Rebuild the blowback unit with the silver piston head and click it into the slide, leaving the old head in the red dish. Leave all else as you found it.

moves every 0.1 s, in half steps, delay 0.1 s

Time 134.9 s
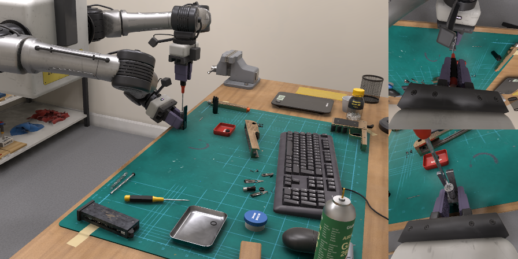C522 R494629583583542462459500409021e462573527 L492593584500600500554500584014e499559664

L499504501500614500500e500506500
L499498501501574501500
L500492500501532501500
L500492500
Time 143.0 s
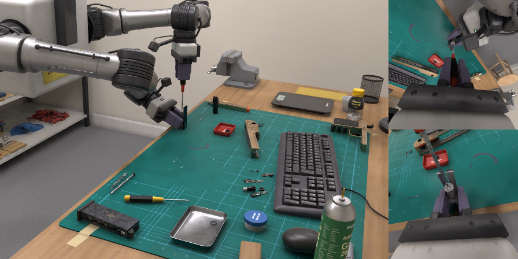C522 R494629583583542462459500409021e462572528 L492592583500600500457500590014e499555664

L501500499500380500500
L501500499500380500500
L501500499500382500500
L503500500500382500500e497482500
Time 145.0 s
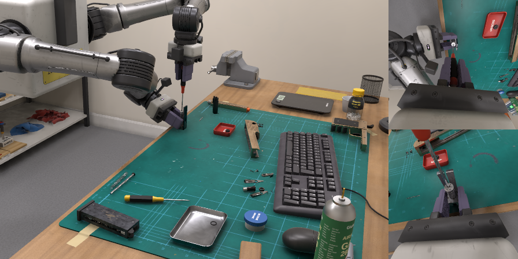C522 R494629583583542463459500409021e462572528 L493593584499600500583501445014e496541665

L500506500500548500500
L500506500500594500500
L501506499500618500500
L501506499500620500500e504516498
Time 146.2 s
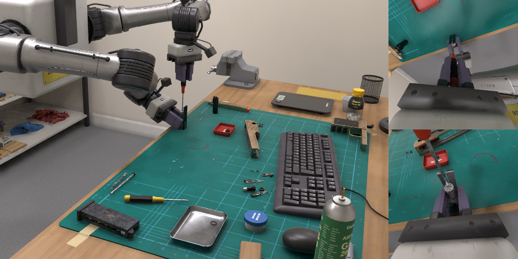C522 R494629583583542462459500409021e462572528 L493593583500600500416500445014e498549665

L497504500501622501500
L497504500501622501500
L499504501501620501500
L497504503500620503500e501514501
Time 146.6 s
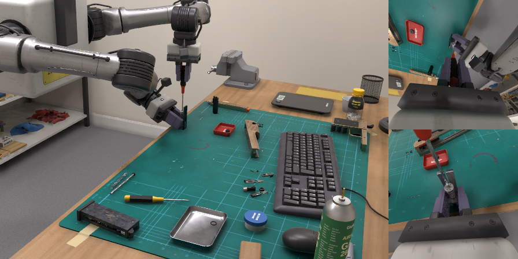C522 R494629583583542462459500409021e462572528 L492593583501600500403500526014e499552664

L497504503501620501500
L497504503501622501500
L499504501501622501500e501512499
L499504501501622501500
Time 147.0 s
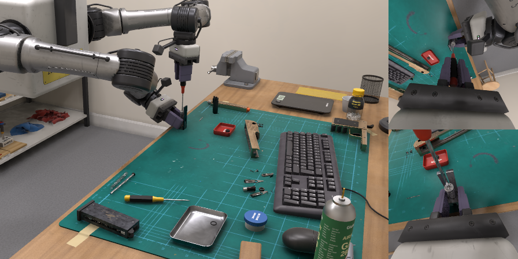C522 R494629583583542462459500409021e462572528 L492593583500600500454500589014e499555664

L500504503500620500500
L500504503500620500500e501514501
L500504503501620501500
L500504503501622501500
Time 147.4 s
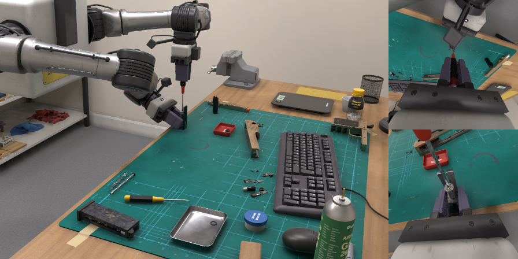C522 R494629583583542463459500409021e462572528 L492593584500600500535500594014e499557664

L501504501501622501500e500508500
L500504503500614500500
L499498501500574500500
L499492501500532500500
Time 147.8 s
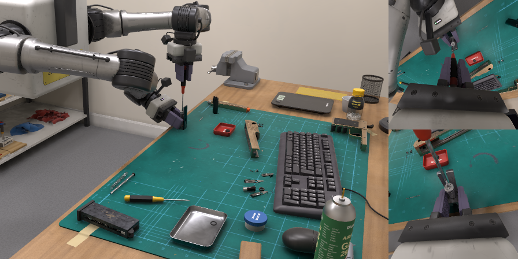C522 R494629583583542462459500409021e462573528 L492593584500600500593500537014e499559664

L500492500
hold
hold
hold
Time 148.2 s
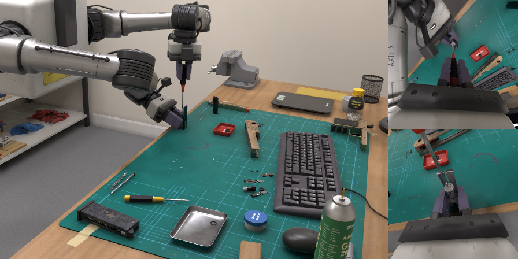C522 R494629583583542462459500409021e462573528 L492592584500600500597500524014e499558664

L500500500500452500500
L499500499500406500500
L499500499500384500500e499482499
L499500499500382500500
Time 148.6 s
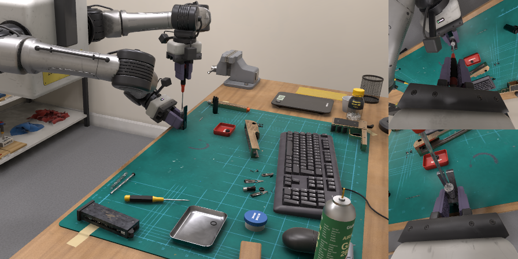C522 R494629583583542462459500409021e462573528 L492592584500600500579500561014e499558664

L500498500500382500500
L499500499500382500500
L500498497501382499500
L500500497501380499500e499482499
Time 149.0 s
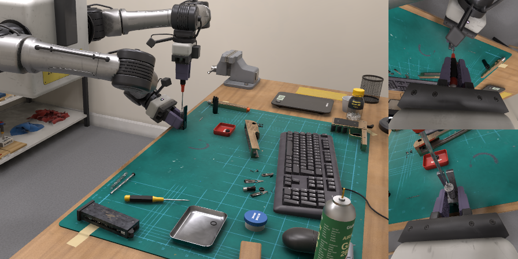C522 R494629583583542462459500409021e462572528 L492592584500600500508500600014e499555665

L501500499500380500500
L501500499500382500500
L501500499500382500500
L501500499500382500500e497482500
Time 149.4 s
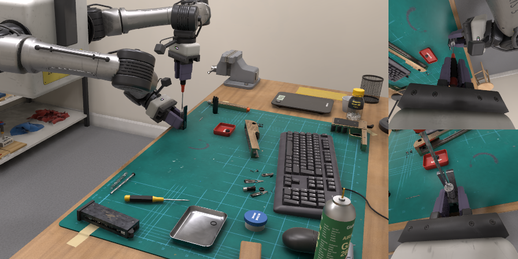C522 R494629583583542462459500409021e462572528 L492592583500600501431499572014e499553664

L501500499500382500500
L503498500500382500500
L501498501500382500500
L501500501500380500500e497486503
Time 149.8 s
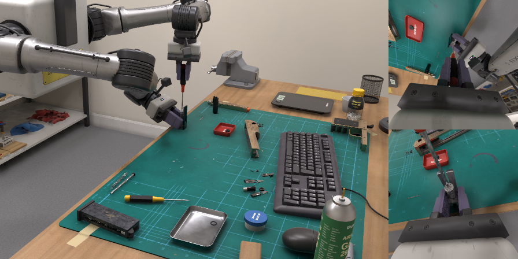C522 R494629583583542462459500409021e462572528 L492592583500600501400500497014e498550664

L501502501500380500500
L503500500500382500500
L501498501501382499500e496482502
L500498500501382499500
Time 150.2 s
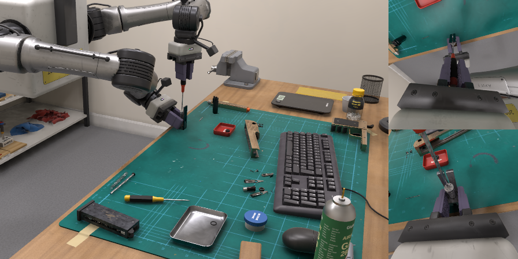C522 R494629583583542462459500409021e462572528 L493592583499600500435500424014e498548665

L500500500499382499500
L500500503499380499500e495480503
L500500503500380500500
L500500503500382500500
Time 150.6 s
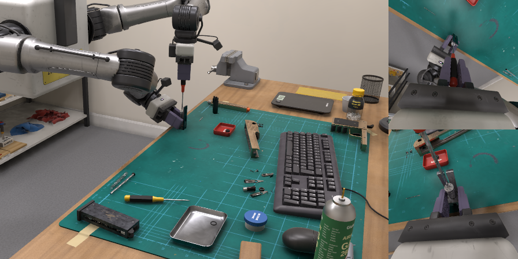C522 R493629583583542462459500409021e462572528 L493592584500600500513500401014e497544665

L500500500500382500500
L499500501500388500500e494480500
L500506500500428500500
L499512501500470500500
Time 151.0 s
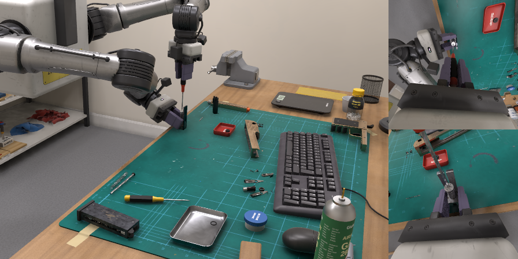C522 R494629583583542462459500409021e462572528 L493592584500600500580500440014e496540665

hold
hold
L500504500
hold
L500504500500510500500
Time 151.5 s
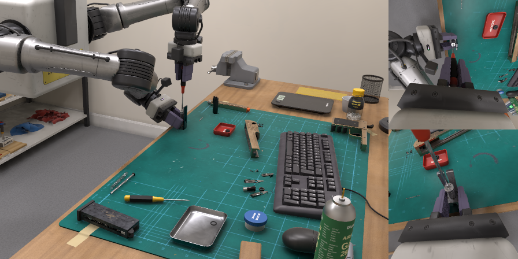C522 R494629583583542462459500409021e462572528 L493593584500600500583500445014e496540665

L500504500500548500500
L500504500500590500500
L500504497500614500500
L500504497500620500500e504516498
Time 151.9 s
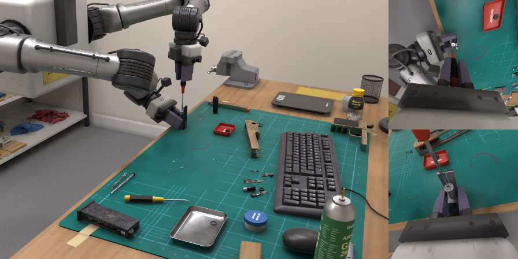C522 R494629583583542462459500409021e462572528 L493593584500600500563500422014e496542665

L499504499501622501500
L499504499500622503500
L499504499500620503500e504516501
L500504500500620503500
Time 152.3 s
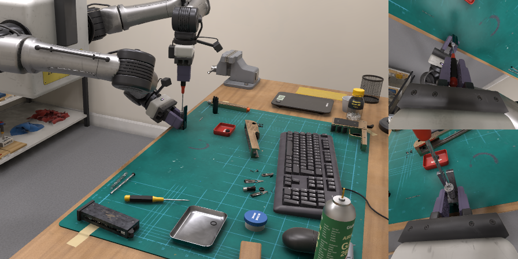C522 R494629583583542462459500409021e462573528 L493593583500600501484501401014e497545665

L499504499500622500500
L497504500500622500500
L497504500500620500500e503514500
L497504500501620501500
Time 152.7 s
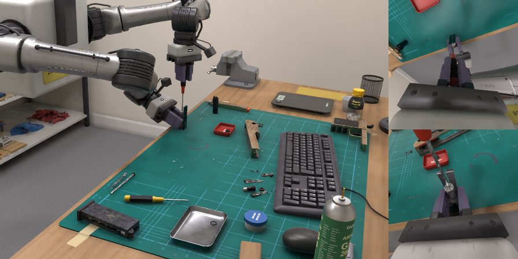C522 R494629583583542462459500409021e462572528 L493593583500600500416500446014e498548665

L499504501501622501500
L499504501501622501500
L499504501501620501500e501510499
L499504501501620501500
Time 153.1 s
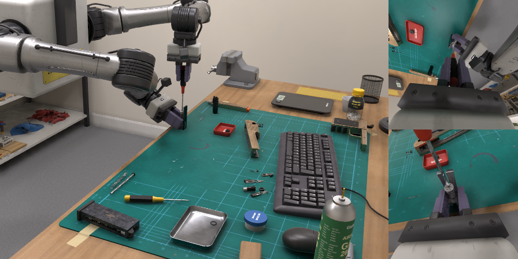C522 R494629583583542462459500409021e462572528 L492593583500600500403500526014e498551665

L497504503501622501500
L497504503500622500500
L497504503500620500500e501514501
L500504503501620501500
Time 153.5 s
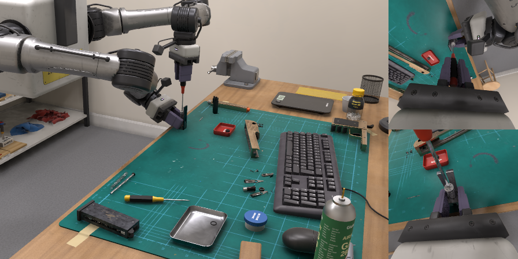C522 R494629583583542462459500409021e462572528 L492593583500600500455500589014e499554665

L500504503501622501500
L500504503501622501500e501512499
L500504503500620500500
L500504503500620500500
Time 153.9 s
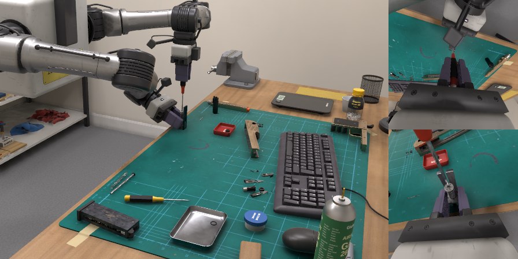C522 R494629583583542462459500409021e462572528 L492593584500600500536500593014e499556664

L501504501500622500500e500508500
L501504501501614501500
L501498501501574501500
L499492501500532500500
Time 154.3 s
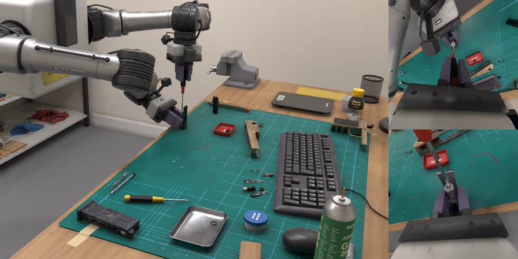C522 R494629583583542462459500409021e462573528 L492593584500600500593500537014e499557664

hold
hold
hold
hold
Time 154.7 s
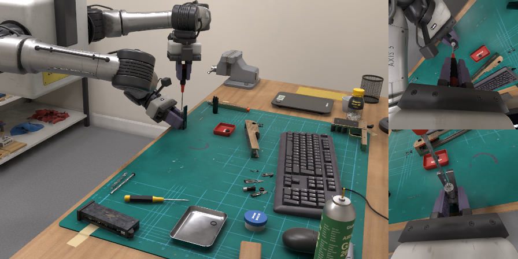C522 R494629583583542462459500409021e462573528 L492592584500600500597500524014e499557664

L500498500501452499500
L500498500501406499500
L500500500500384500500
L499502499500382500500e499486501
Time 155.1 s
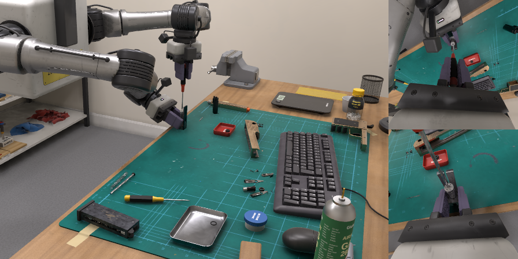C522 R494629583583542462459500409021e462573528 L492592584500600501579500561014e499557664

L499500499500382500500
L500498497500382500500
L501500499500382500500
L500500497501382499500e499482499
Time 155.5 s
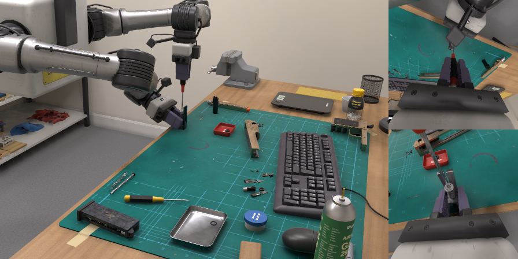C522 R494629583583542462459500409021e462572528 L492592584499600500508500600014e499555664

L500500497501382499500
L501500499500380500500
L501500499499380499500
L501498499500382500500e497482500
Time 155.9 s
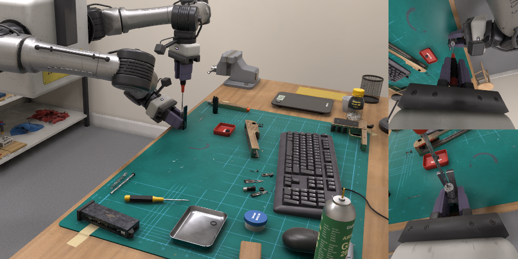C522 R494629583583542462459500409021e462572528 L492592583500600500431499572014e499552664

L500500500500382500500
L503500500500382500500
L501500501500382500500
L501500501500382500500e496482502
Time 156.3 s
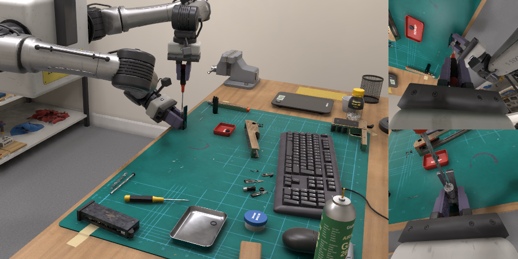C522 R494629583583542462459500409021e462572528 L493592583500600500400500498014e498549664

L501500501500380500500
L503498500500380500500
L501498501500380500500e496482502
L501500501501382499500
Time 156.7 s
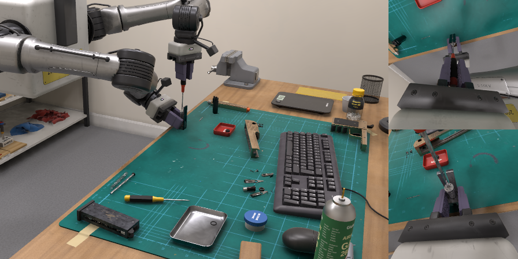C522 R494629583583542462459500409021e462572528 L493592583500600500435500424014e497546665

L500500503500382500500
L500500500500382500500e496482502
L499498501500382500500
L500500500500382500500
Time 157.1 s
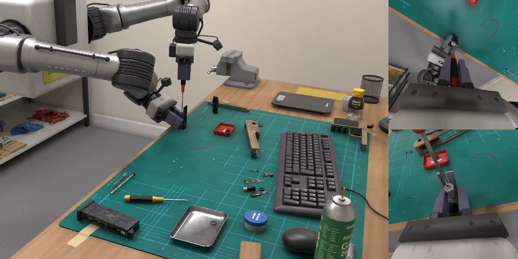C522 R493629583583542462459500409021e462572528 L493592584500600500513500401014e497542665

L499500501500382500500e494480500
L499500501501388499500
L499506501501428499500
L500512500500470500500
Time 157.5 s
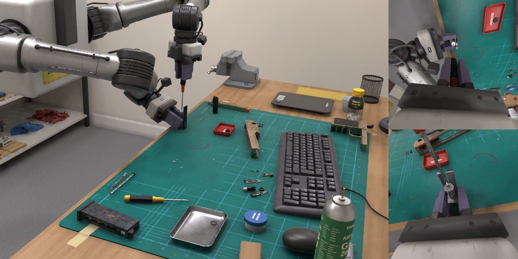C522 R494629583583542462459500409021e462572528 L493592584500600501580501440014e495538665

L500510500
hold
hold
L500504500500540500500
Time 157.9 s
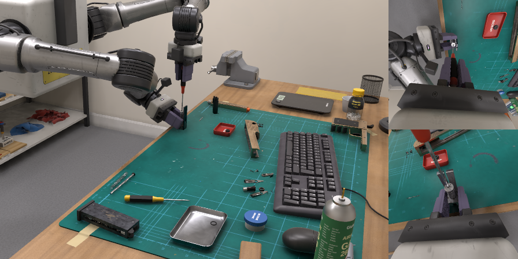C522 R494629583583542462459500409021e462572528 L493593584500600501583501444014e496538665

L501504499500578500500
L501504499500598500500
L500504500499600501500e503514500
L500504500499602501500
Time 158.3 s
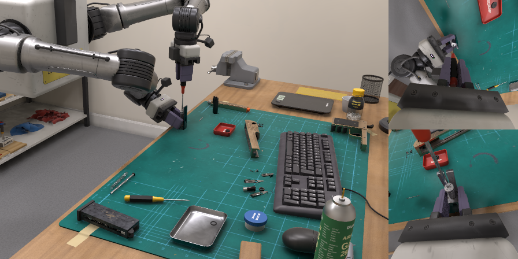C522 R494629583583542463459500409021e462572528 L493593584500600501546501411014e496541665

L499504499499602501500
L499504499500600500500
L499504499500600500500e503512500
L499504499501602501500
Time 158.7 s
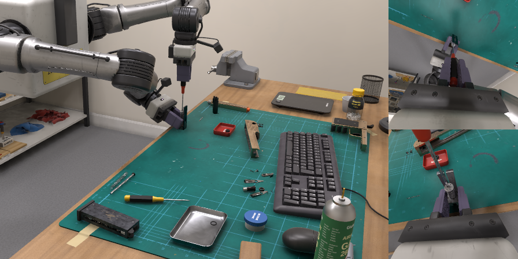C522 R494629583583542462459500409021e462572528 L493593583501600500478500403014e497544665

L499504499501602501500
L499506499501602501500
L497504500499600501500e503514500
L497504500499600501500
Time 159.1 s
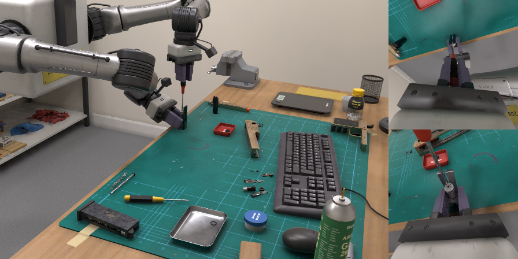C522 R494629583583542462459500409021e462572528 L493593583500600501420500440014e498546664

L499506501500602500500
L499504501501602501500
L499504501501602501500e501508499
L499506501500602500500
